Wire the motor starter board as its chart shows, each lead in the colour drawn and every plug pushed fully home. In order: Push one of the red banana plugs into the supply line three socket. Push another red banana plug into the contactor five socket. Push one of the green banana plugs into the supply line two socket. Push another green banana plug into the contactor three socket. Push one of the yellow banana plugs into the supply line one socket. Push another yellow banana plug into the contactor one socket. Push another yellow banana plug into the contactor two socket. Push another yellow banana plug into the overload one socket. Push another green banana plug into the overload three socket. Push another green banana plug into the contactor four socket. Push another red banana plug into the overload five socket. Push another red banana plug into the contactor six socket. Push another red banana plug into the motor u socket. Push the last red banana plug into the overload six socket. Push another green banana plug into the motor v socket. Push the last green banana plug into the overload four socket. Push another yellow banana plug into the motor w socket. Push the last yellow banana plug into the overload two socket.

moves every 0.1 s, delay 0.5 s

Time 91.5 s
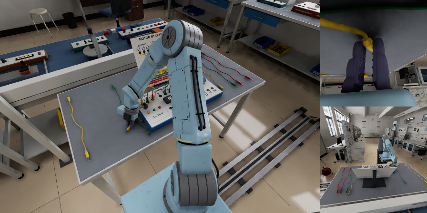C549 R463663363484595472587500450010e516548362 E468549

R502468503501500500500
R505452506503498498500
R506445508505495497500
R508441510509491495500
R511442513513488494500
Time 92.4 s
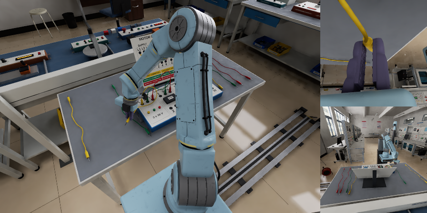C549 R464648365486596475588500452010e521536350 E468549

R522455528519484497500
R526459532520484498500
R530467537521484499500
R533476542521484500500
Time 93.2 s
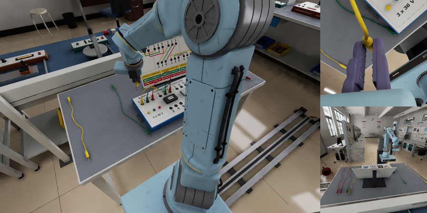C549 R479600383501596526600500496010e524515311 E468549

R517530521514488506500
R505529508510491505500
R500527502508493504500
R500526502507493504500
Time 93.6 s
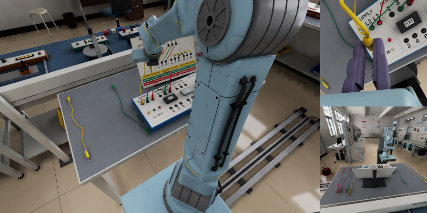C549 R494593402489584553598500520010e528514307 E468549

R502530502507493504500
R501543502508493504500
R501554502509492504500
R501554501507494504500e496530552
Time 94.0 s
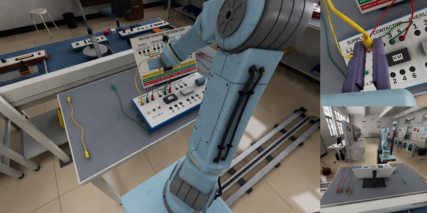C549 R502604412473570567593500537010e537518317 E468549

R501548500e486529546
R498539500502499501500e484525535
R500529500501500500500e487520525
R501515499e493510513
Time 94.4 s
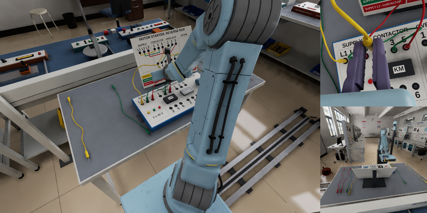C549 R502618413462560570588500547010e535522329 E468549

Re497503504
R500500500
hold
hold
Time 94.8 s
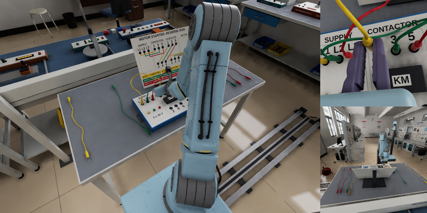C549 R503639413456554572585500552010e531535348 E468549

R500500500
R500503500501500501500
R501506500503500501500e497507508
R501506500e493507507
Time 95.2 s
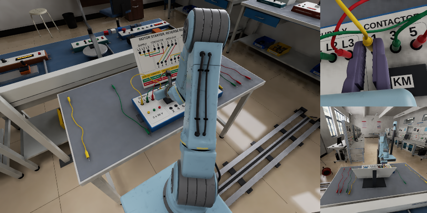C549 R503643413456554572585500552010e529537352 E468549

R500505500e492504505
R500505500e493504505
R500506500e493505505
R500508500e493507506
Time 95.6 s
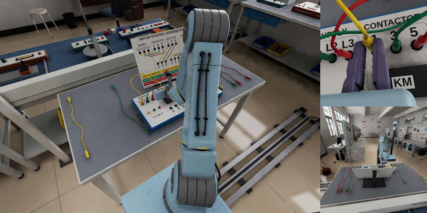C549 R503644413456552573586500552010e529538352 E468549

R500509500e493508508
R500511500e493509509
R500513500e492510509
R500510500e492508506
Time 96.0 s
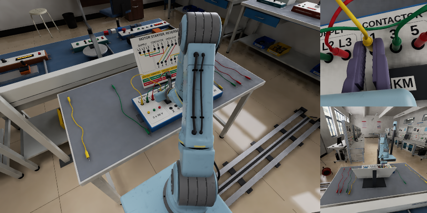C549 R503646413456551574585499552010e526540355 E468549

R500510500e492506505
R500503500e494501501
R500501500e496498498
hold
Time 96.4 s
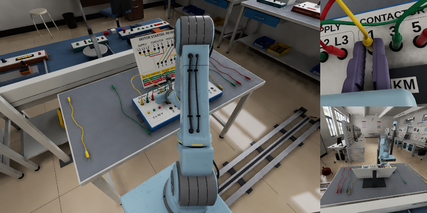C549 R503649413455550574585499552010e523543358 E468549

R500503500
hold
hold
R500503500499500500510
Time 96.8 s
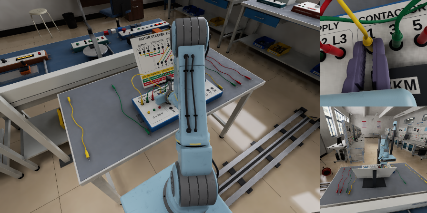C549 R503651413455550574585499552010e521545359 E468549

R500503500499500500508
hold
hold
R500500499
R502499499
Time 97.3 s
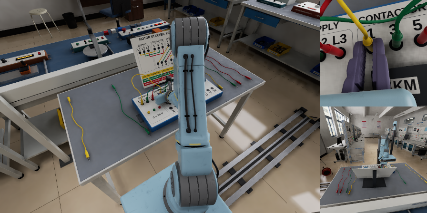C549 R503650413455551574585499552010e520545359 E468549

R505495494
R509488485
R511478475498501499500
R511467467495504497500
R505465464490507495500
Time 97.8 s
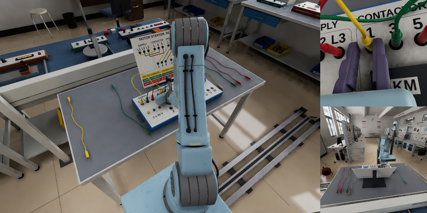C549 R503651413456551574585499552018e521545359 E468549

R498470467486509493500
R493475470484511492505e478466436
R488480472483512493500e477474441
R484485474482512494500e483482450
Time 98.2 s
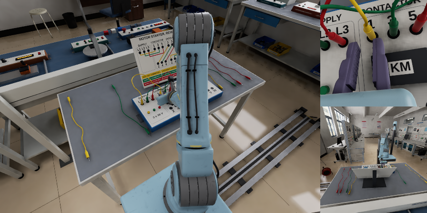C549 R506646406456552573586500552018e522539353 E468549

R483488477483512494500e491487461
R483491480485511495500e498491473
R483494483486510497500
R484497485487510497500
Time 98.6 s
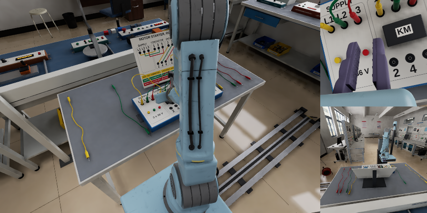C549 R507633392471568567592500540019e516522328 E468549

R481496484486510497500
R473498478482511497500
R467499474477513498500
R461501473474511499500
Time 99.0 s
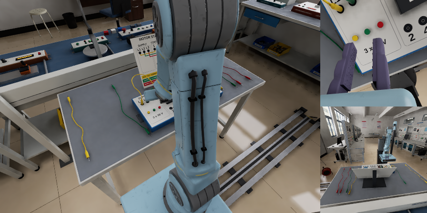C549 R500627382487585552597500524023e512516311 E468549

R457502473472509500500
R455504473471505501500
R455505475471500501500
R453507475473495501500
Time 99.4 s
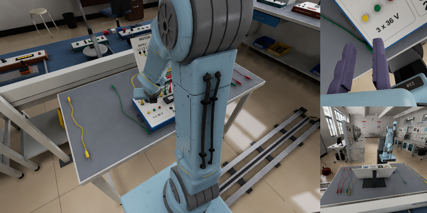C549 R491626374498594533600500508023e514515309 E468549

R453509476477490501500
R451511476484484500500
R450514477491480499500e469525527
R450517476497478499500e467526522
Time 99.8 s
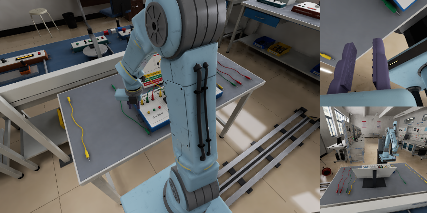C549 R473626363500600494600499495023e509519318 E468549

R452521478499478500500e466529520
R453526479500480501500e462532516
R456531481500483501500
R464534484500487501500
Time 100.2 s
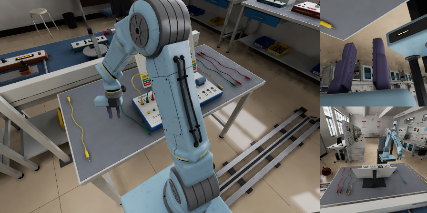C549 R453630352504592462600500510023e498528333 E468549

R472534488500492500500
R482529493500496500500
R490522495
R496511498
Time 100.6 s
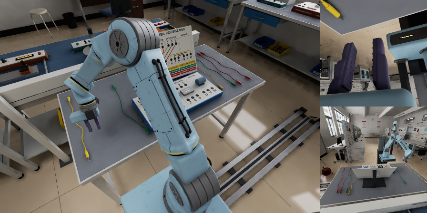C549 R432639342517591462591500541023e483541342 E468549

R499504500
hold
hold
hold
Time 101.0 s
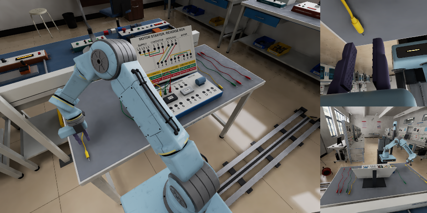C549 R419652337523591465585500553023e469553344 E468549

R501500499
R502504491496500497500
R503509484491500494500
R502515483489501493500
R502517486490501494500
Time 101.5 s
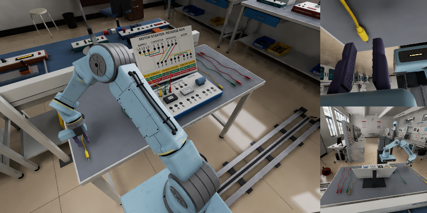C549 R418655336522591465585500553023e467555345 E468549

R501515491494500497500e496520512
R501511496e500514511
R501506499
R500502499
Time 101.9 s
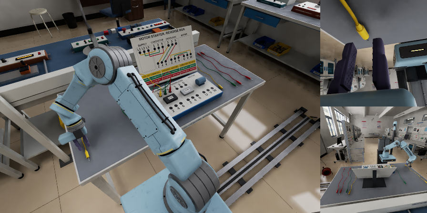C549 R419658332527586458585500553023e466558346 E468549

hold
R500500500500500500476
hold
hold
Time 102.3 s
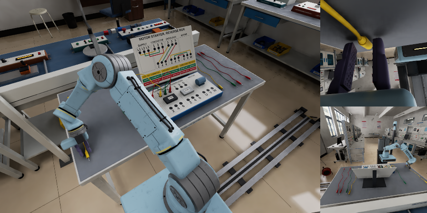C549 R419664329530582451585500553023e464567351 E468549

hold
hold
hold
hold
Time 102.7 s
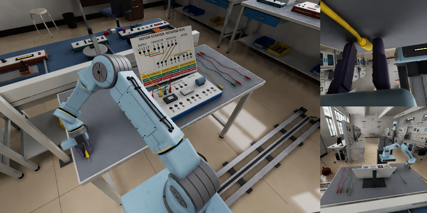C549 R419664328530582451585500553020e464567351 E468549

hold
R503485502
R507469504501499500500
R516457510504495502500e527467497
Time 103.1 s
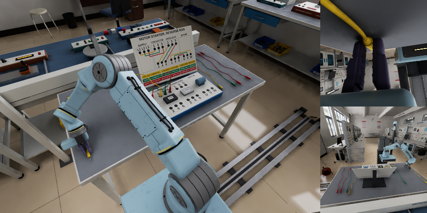C549 R419664328530582451585500553010e464567351 E468549

R524454515506490505500e535462496
R532455520510484508500e543458494
R535461522513481510500e547459491
R536469524514479513500e553463492
R536474524513479515500e555465487
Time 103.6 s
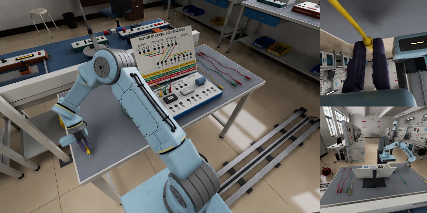C549 R421655330530583453584500554010e467562350 E468549

R531481520510483514500e547471485
R526486516508486512500e544481492
R523490515507488511500e545493503
R524491516506490511500e550499508
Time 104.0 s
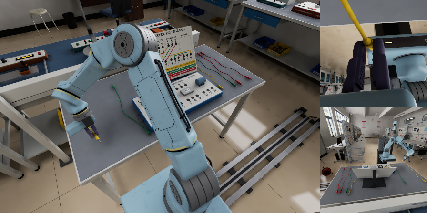C549 R435637339527593474569500573010e485545348 E468549

R525491516505491511500e553503510
R526493516505492512500e557509512
R526494516505493512500e560516514
R527494517505495513500e561518510
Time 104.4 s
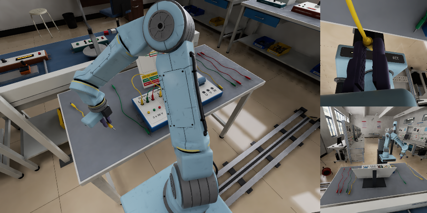C549 R448630347511599494548500588010e506532343 E468549

R528495518504497513500e562521506
R528496518504497513500e565532509
R530496520505499515500e570541506
R536496523506503517500e574538492
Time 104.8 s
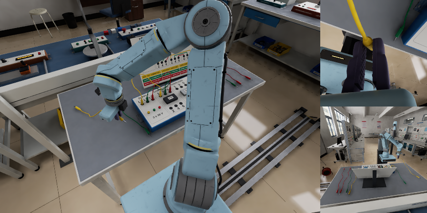C549 R459626354494600502536500593010e529534347 E468549

R541496524507506519500e574536478
R545497527509509521500e574540467
R548498529509511521500e568538458
R548500530510513521500e559538454
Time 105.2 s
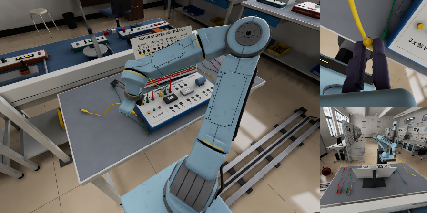C549 R471624361474596508531500595010e557544351 E468549

R548503530511514520500e552544456
R549511530510513516500e544550461
R546520527508511512500e531543468
R532533520506508508500e518528481
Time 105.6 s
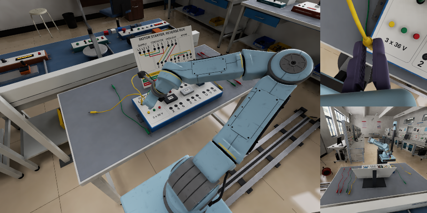C549 R489622373449583523541500591010e589561343 E468549

R517541511504505504500e507519496
R506538504e503516504
R502527501e501512506
R501514500
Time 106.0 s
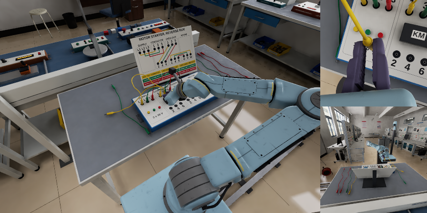C549 R510625385436562545557500582010e612580325 E468549

hold
hold
hold
hold
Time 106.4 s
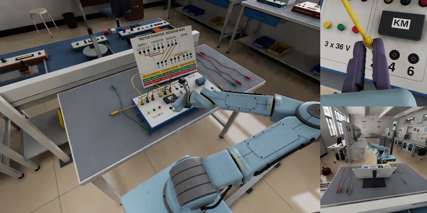C549 R517640389435556552562500578010e617591321 E468549

hold
hold
R499504500500500501500
R499507500
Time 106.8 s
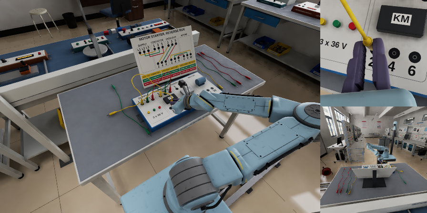C549 R517643389435556552562500578010e617592321 E468549

R499507500
R500505500
R500506500
R500506500
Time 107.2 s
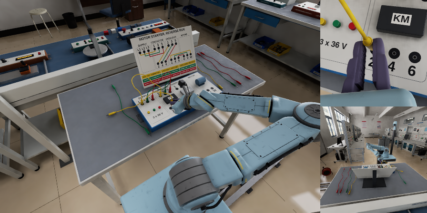C549 R517643390435556552562500578010e617592322 E468549

R500507500
R500509500
R500512500500500500500
R500512500
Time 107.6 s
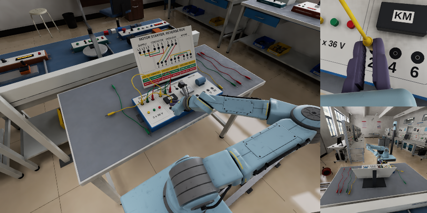C549 R517646390435556552562500578010e617596322 E468549

R500510500
R500509500
R500503500
R500501500
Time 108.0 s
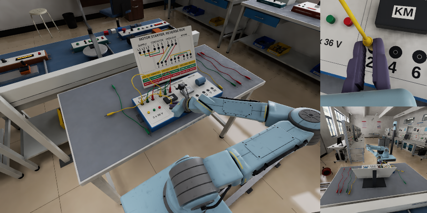C549 R517648390435555552562500578010e618600323 E468549

R500502500
R500503500
hold
R500504500
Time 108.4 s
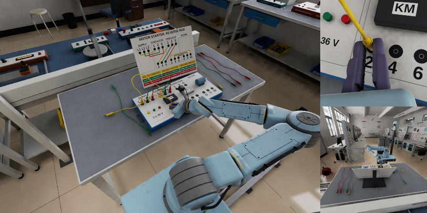C549 R517651390434554552562500578010e618603322 E468549

hold
hold
hold
hold
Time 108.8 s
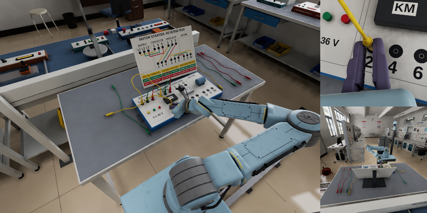C549 R517650390435555552562500578010e618602323 E468549

hold
hold
hold
hold
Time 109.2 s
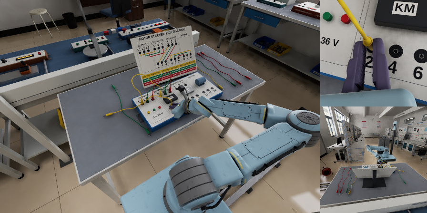C549 R517651390434555552562500578010e618603322 E468549

R500504500499500499510
R500504500499500499508
R499503500
hold
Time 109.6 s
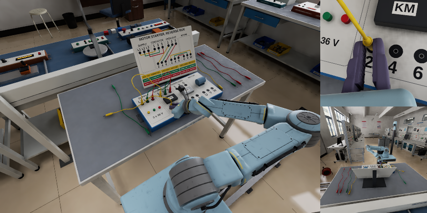C549 R517650390434555552562500578010e618603322 E468549

hold
R501499500
R502498500
R507493496
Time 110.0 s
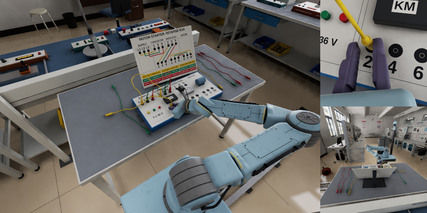C549 R517651389435555552562500578018e618603322 E468549

R513485491e503468481
R516474488500501500500e496447477
R515464489499502499500e490435474
R512461490498503498500e484433473
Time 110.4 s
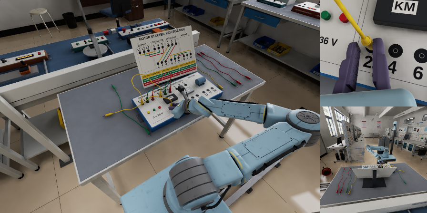C549 R517651390435556552562500578018e618602323 E468549

R509464493498505497500e480440477
R505469496497506497500
R503472498497507497500
R503471497497508496505
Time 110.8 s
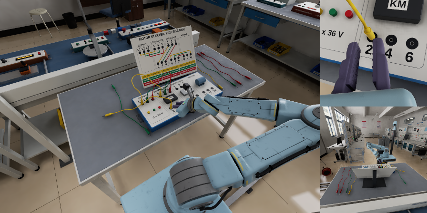C549 R523643386436556552563500578018e618588316 E468549

R501471498495509496500e459446481
R499469499494511495500
R499468499494512495500
R495464498491515494500
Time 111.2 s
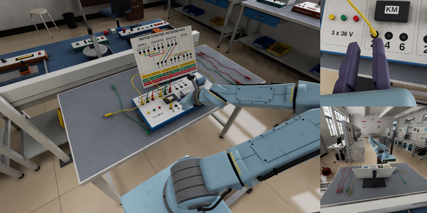C549 R526629383441560554568500573018e609561306 E468549

R486459499488519493500
R474461500486522493500
R464466500485523493500
R459477501486522494500
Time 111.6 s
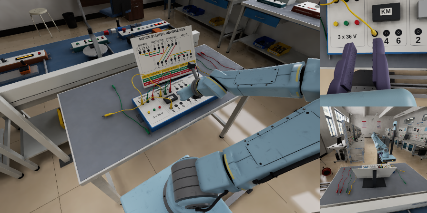C549 R527614382455568558579500561023e594541298 E468549

R460488500487519496500
R462494500488517498500
R468498501490514499500e451487513
R475500501493511500500
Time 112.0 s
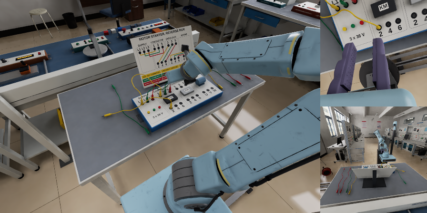C549 R519597382479582553593501536023e579528294 E468549

R479501500494510500500
R480502500494509500500e487502519
R479502501493509500500e496506527
R478505501493511501500e500510534
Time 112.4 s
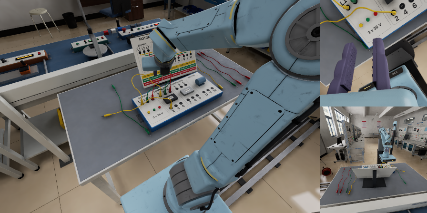C549 R502592382497592539600500508023e553517301 E468549

R474507501492512502500e500513539
R473508501491512502500e497514540
R471511500490514502500e491515539
R465516500489517503500e485518542
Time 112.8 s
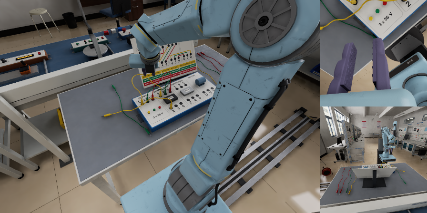C549 R492593382502595530600500493023e541515307 E468549

R461520501488519505500
R460526501487521506500
R461531500486522508500
R463536501487523510500
